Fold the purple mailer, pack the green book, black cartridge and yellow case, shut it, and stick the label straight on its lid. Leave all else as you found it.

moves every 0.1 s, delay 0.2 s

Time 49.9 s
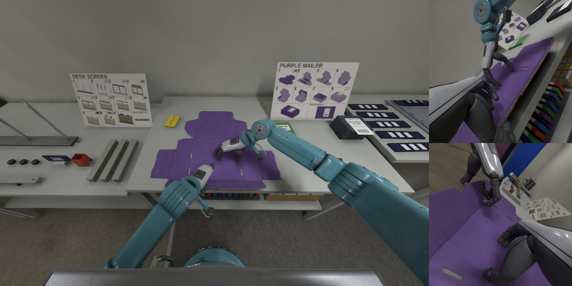C550 R518635341499600501402499519061t516509624i521584625m504585625e588582285 L494631312505599513469514406031t516485608i516422608m506456574e436613236 E500550

L497489522496485501500e510494531
L497491525498484501500e508494531
Rm500504502 L497494528499486500500e505493531
L498498531500490500500e501491530
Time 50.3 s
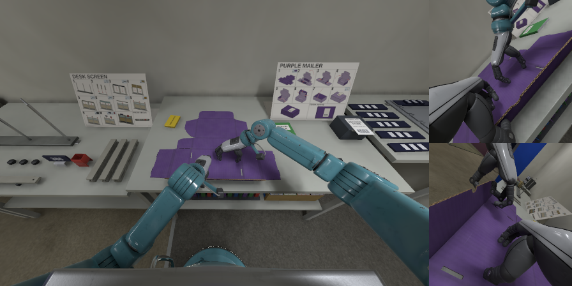C550 R518635341500600501402500519061t516509624i521584625m504586625e588582285 L493627319501600507489507401029t516483607i516422608m506456574e440611248 E500550

Rt495507501i500500501m501503502 L498504532500494500500e496490529
L499509531e492489527
L499510524e492491520
L499507514t500499499
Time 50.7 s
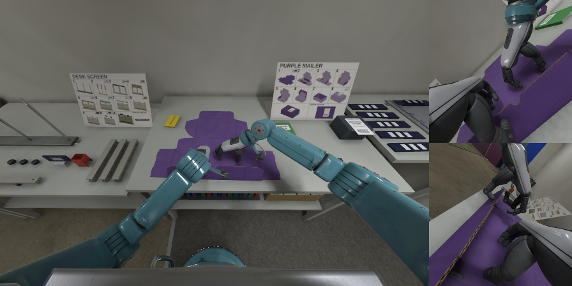C550 R518635341500600501402500519060t516510625i521584626m504586625e588582285 L492628331500600507499507400029t516483607i516422608m506456574e439608260 E500550

Rt494506499m501502501
Ri500500499 Lt500500499
hold
hold
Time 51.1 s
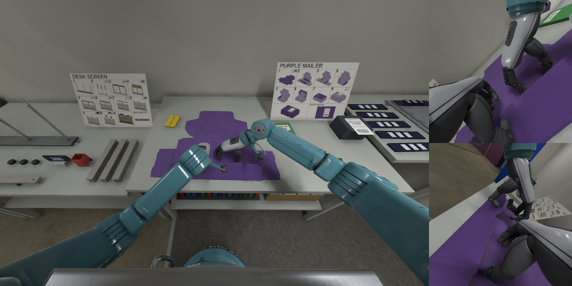C550 R518635341500600501402500519060t516510625i521584625m504586625e588582285 L492629333500600507499507400028t516483606i516422608m506456574e438606262 E500550

Rt493506499m501501501
L498501500t500501500
L489494486500503500500e480501495
L478489471500508500500t500501500e465502487
Rm502500502 L470493465500513500500e453501479
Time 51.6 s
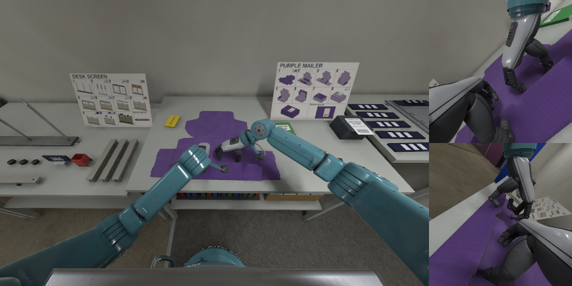C550 R517635341500600501402499519060t516509624i521584625m504586625e588582285 L491628331500600507498507400029t516483607i516422608m506456574e435607261 E500550

Rt492506500 L467500467499517501500
L464507473498519501500
Rt492507500 L462511477497519501500
L460515480495518501500
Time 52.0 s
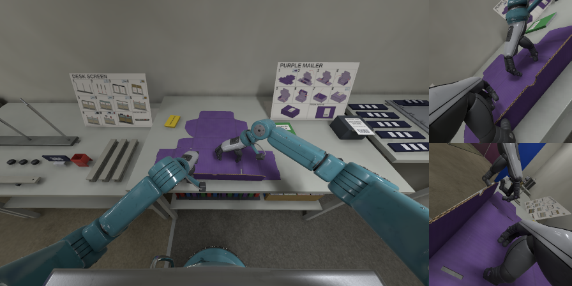C550 R518635341499600501402499520061t516509624i521584625m504585625e588582285 L478626317501600507476507403029t516483607i516422608m506456574e414605252 E500550

L462516485494517502500
Rt491507499m501500501 L475514501496511501500
L490510517498507501500
L499502525499509500500
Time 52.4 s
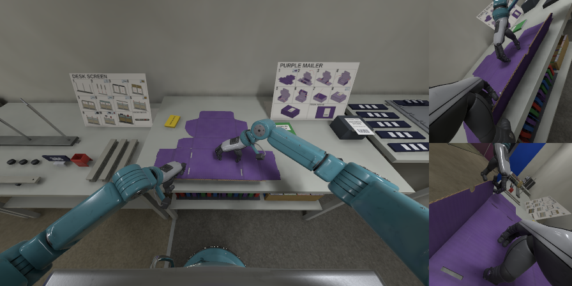C550 R518635341499600501402499520060t516509624i521584625m504585625e588582285 L463632312500600501455501411029t516483607i516422608m506456574e396596246 E500550

Rt494506500 L502494526499515500500
Rt496505500 L505491527500518500500
L510491528500518500500
Rt498504500 L517491526500516500500
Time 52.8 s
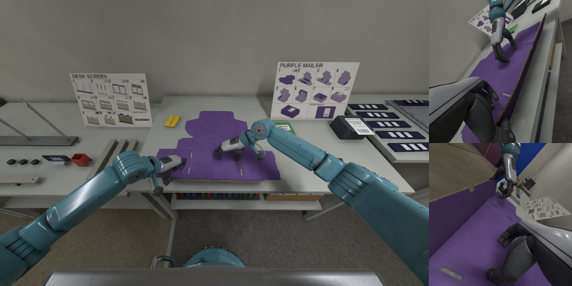C550 R518635341500600501402499519058t511511624i521584625m504585625e588582285 L464631321500600500439500421029t516483607i516422608m506456574e396593255 E500550

Rt499503501 L523491523500514500500
L529492516500510500500
Rt500502501 L532493509500508500500
Rt501502500m501500501 L530496501500511500500
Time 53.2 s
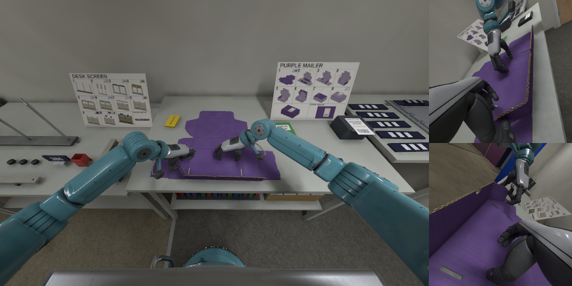C550 R518635341500600501402500519058t511511624i521584625m504584625e588582285 L473627330500600500425500434030t516484607i516422608m506456574e402591267 E500550

L527499496500514500500
Rt502501500 L523501492500517500500
Rt502501500 L521502489499518500500
Rt503501501 L518503488499519500500
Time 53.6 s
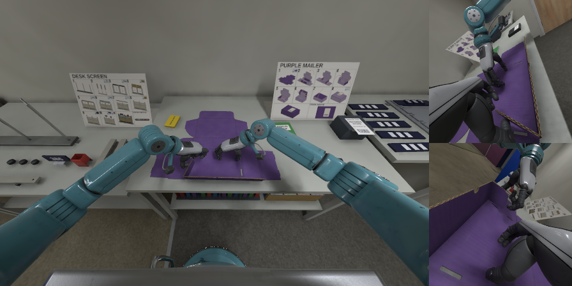C550 R517635341500600501402500519058t512511624i521584625m505584625e588582285 L484626328500600501413500450030t516484607i516422608m506456574e409591273 E500550

L517505486499519499500
Rt504500501m500501502 L515506485500519499500
L512506486500517500500
Rt505500500m499501501 L507504492500511500500
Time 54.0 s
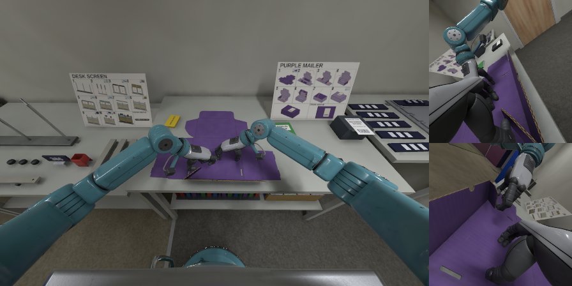C550 R517635341500600501402500518058t513511625i521584625m505584625e588582285 L491627322500600500403501475029t516483607i516422608m506456574e412591275 E500550

R504518496t505500500 L503502497t501500500
Rt505499500
Rt506499500
hold
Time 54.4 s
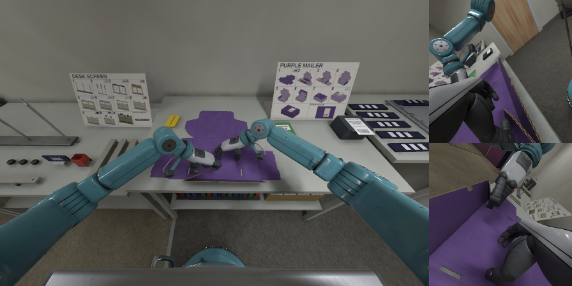C550 R517635341500600502402499518058t513510624i521584625m505584625e588582285 L493628320500600501401501485029t516483607i516422608m506456574e413591276 E500550

Rt507499501m499502501
hold
Rt508499502 L500502502
hold
Rt509498501 L501502502
Lt500501500
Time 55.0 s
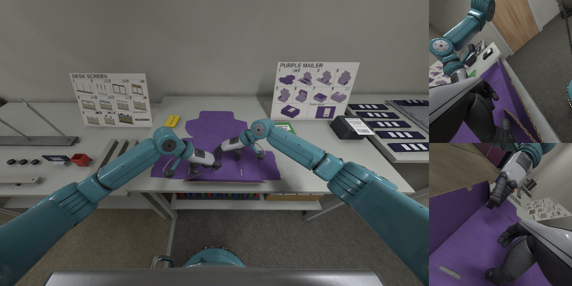C550 R517635341500600501402500518058t513511625i521584625m504584625e587582285 L493628320500600501401501485029t516483607i516422608m506456574e413591276 E500550

Rt509497500
Rm499502501
Rt509497501 L498489501t499500500
Rt510497501 L494468501
Rm499503502 L488458508500497500500
